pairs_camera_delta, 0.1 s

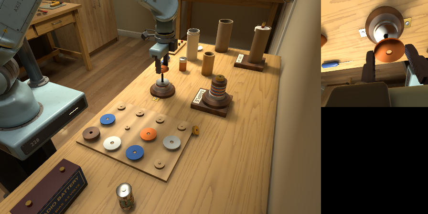R 17 -162 774, 3 77 64, -45 58 -68, 49. Camera 473, -2 -78 -63

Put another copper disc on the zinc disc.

position x=+0 y=+7 z=+5 grip=-10
